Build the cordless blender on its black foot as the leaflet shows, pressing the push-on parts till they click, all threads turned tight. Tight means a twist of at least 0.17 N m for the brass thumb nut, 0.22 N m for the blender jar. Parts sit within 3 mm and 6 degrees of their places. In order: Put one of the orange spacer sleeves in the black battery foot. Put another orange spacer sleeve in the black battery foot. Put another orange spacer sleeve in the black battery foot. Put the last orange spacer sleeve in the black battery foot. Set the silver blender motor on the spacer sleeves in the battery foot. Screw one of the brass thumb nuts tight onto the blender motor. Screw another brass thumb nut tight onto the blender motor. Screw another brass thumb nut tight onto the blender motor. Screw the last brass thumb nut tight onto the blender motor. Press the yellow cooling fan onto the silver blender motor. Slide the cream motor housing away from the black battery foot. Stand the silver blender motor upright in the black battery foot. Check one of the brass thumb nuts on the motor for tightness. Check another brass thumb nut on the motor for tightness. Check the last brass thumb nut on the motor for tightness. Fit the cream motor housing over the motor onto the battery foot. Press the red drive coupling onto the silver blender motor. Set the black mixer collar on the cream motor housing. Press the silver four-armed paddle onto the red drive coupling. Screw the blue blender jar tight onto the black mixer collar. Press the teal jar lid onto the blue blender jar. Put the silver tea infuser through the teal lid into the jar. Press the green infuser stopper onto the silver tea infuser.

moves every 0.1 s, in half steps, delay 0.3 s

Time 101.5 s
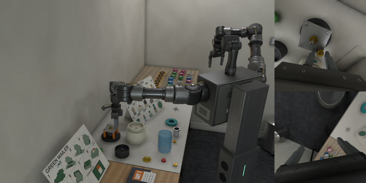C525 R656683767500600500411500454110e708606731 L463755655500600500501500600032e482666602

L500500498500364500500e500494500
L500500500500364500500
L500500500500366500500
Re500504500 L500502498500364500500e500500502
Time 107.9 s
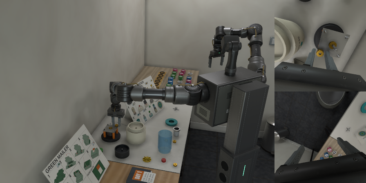C525 R656683767500600500411500454110e708607731 L463755655500600500401500514032e482666602

L500498500500460500500
L500498498
hold
hold
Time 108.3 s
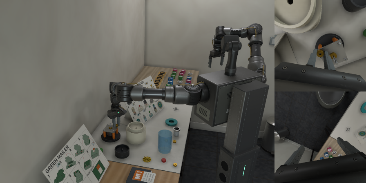C525 R656683767500600500411500454110e708607731 L463755655500600500421500439022e482666602

L500498498500550500500
L500500498500600500500
L500500500500632500500e501488504
L500500500500634500500
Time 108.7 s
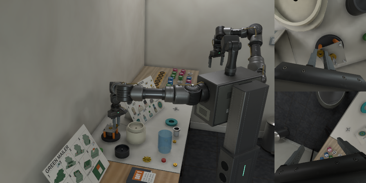C525 R656683767500600500411500454110e708607731 L463755655500600500423500436022e482666602

L500500500500634500500
L500500500500634500500e501486504
L500500500500636500500
L500500500500638500500
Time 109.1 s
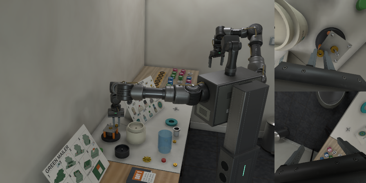C525 R656683767500600500411500454110e708607731 L463755655500600500400500504022e482664602

L500500500500636500500
L500500500500636500500e501484504
L500500500500636500500e501492504
L500500500500636500500
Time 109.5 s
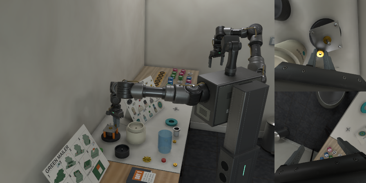C525 R656683767500600500411500454110e708607731 L463755655500600500440500580022e483662603

L500500500500636500500
L500500500500636500500e500504502
L500500500500636500500
L500500500500634500500
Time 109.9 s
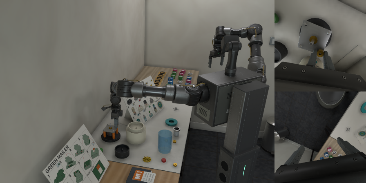C525 R656683767500600500411500454110e708607731 L463755655500600500524500597022e483660603

L500500500500636500500e500500500
L500500500500634500500
L500500500500634500500
L500500500500634500500e500500500
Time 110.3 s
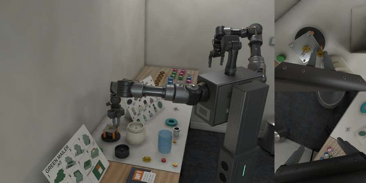C525 R656683767500600500411500454110e708607732 L463755655500600500595500532022e483660604

L500500500500636500500
L500500500500628500510
L500500500500588500500
hold
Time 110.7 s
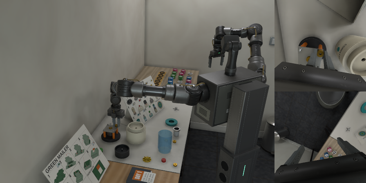C525 R656683767500600500411500454110e708607731 L463755655500600500590500456022e483660604

hold
L500498500500492500500
L500498500500450500500
L500498500500404500500
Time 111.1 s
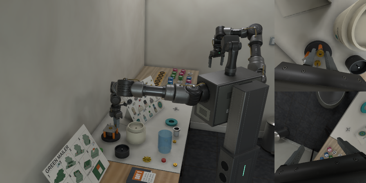C525 R656683767500600500411500454110e708607731 L463756655500600500549500413032e483660604

L500498498500374500500
L500500498500366500500
L500500500500364500500e499508496
L500500500500366500500
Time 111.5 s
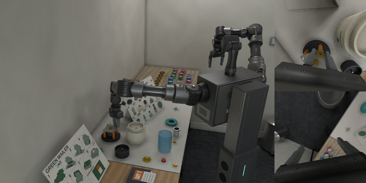C525 R656683767500600500411500454110e708607731 L463755655500600500578500438032e483661603

L500498500500364500500
L500500500500362500500
L500500500500364500500
L500500498500364500500e502506499
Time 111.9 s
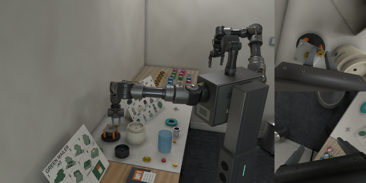C525 R656683767500600500411500454110e708607731 L463755655500600500599500511032e483663603

L500500498500364500500
L500498500500364500500
L502498500500364500500e500498500
L500500500498366500500
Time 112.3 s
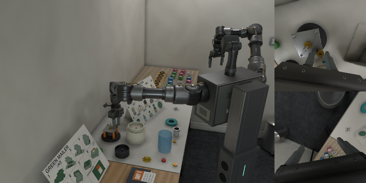C525 R656683767500600500411500454110e708607731 L463755655500600500554500584032e482665602

L500500500498364500500
Re500504500 L500502500500364500500e500500502
L500500500500364500500
L502500500500364500500
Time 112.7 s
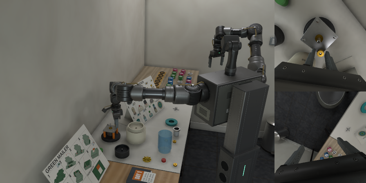C525 R656682767500600500411500454110e708606732 L463755655500600500468500595032e482665602

Re500500498 L502498500500364500500e500500500
L500500500500364500500e501490502
L500498500500366500500
L500500500500374500468
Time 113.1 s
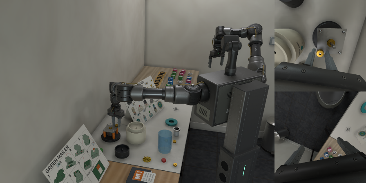C525 R656683767500600500411500454110e708607732 L463755655500600500403500524032e482666602

L500500500500414500500
hold
hold
L500500498500500500500
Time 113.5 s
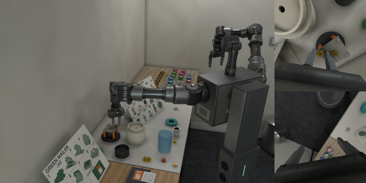C525 R656683767500600500411500454110e708607731 L463755655500600500413500450032e482666602

hold
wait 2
L500500500500546500500
L500502500500594500500
L500502500500624500500e503488507
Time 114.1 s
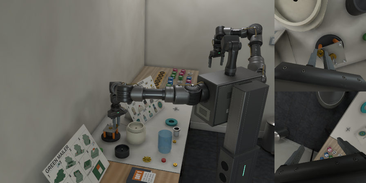C525 R656683767500600500411500454110e708607731 L463755655500600500423500436021e482666602

L500502500500626500500
L500502498500628500500
L500502498500630500500
L500502498500628500500e501488504
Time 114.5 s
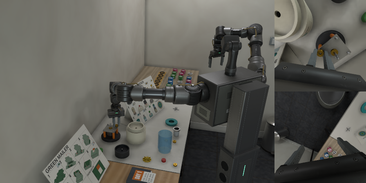C525 R656683767500600500411500454110e708607731 L463755655500600500402500479021e482665602

L500502498500626500500
L500502500500626500500
L500502500500626500500
L500502500500628500500e501486504
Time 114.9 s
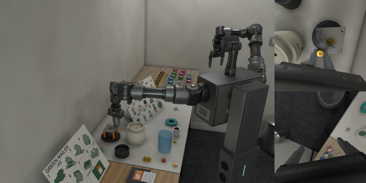C525 R656683767500600500411500454110e708607731 L463755655500600500419500559021e483663602

L500502500500630500500
L500502500500628500500
L500502500500630500500e500500500
L500502500500628500500
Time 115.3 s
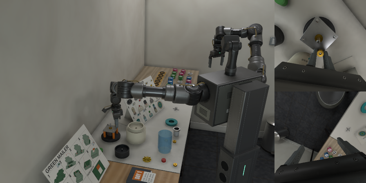C525 R656683767500600500411500454110e708607732 L463755655500600500490500599021e483661603

L500502500500628500500e499504496
L500502500500628500500
L500502500500628500500
L500502500500628500500e499504496
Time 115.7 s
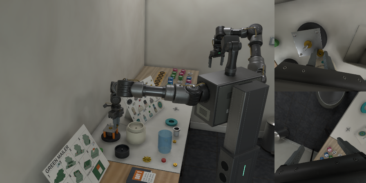C525 R656683767500600500411500454110e708607731 L463755655500600500567500574021e483660604

L500502500500620500510
L500502500500582500500
hold
hold
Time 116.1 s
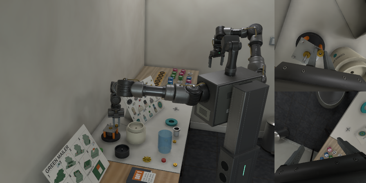C525 R656683767500600500411500454110e708607731 L463755655500600500600500499021e483660604

L500498500500494500500
L500498500500466500500
L500498500500434500500
L500498500500414500500
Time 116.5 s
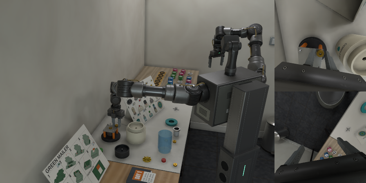C525 R656683767500600500411500454110e708607731 L463756655500600500593500463031e483660604

L500498500500408500500
L500500500500408500500
L500500500500412500469
L500500500500442500500
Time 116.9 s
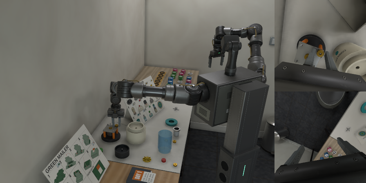C525 R656683767500600500411500454110e708607731 L463755655500600500600500498031e483662603

hold
hold
hold
hold
